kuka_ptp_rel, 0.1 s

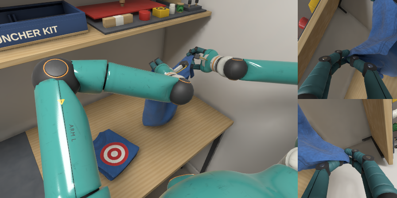R joints 112 89 -82 125 -148 51 -73, 617 -229 379, 96 14 -25, 28 -36 89, 0, tips 0 -8 146, 12 1 146, -12 0 146. L joints 134 40 -89 116 -141 91 -42, 551 -45 385, 97 -7 -24, -24 -48 -84, 0, tips 0 4 146, 12 -2 145, -12 -6 147. Torso joints 442. Base. Camera -14 177 738, 72 -25 -65, -30 -95 3

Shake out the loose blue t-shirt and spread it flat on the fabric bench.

R: PTP_REL {A1 6.78, A2 -0.60, A3 -0.72, A4 -4.18, A5 8.71, A6 -0.32, A7 -6.28}
R: GRIP(0.1)
L: PTP_REL {A1 3.17, A2 1.95, A3 2.50, A4 -3.29, A5 4.30, A6 -2.30, A7 -5.07}
